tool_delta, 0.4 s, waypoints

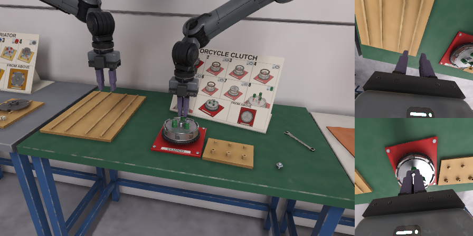R 32 387 791, 0 100 0, 98 0 -20, 9. L -237 311 825, 0 100 0, 99 0 -12, 32. Base. Camera 488, 1 46 89, 100 -3 0

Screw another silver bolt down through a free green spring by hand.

R500499500501500562491 L500500500 B500500500
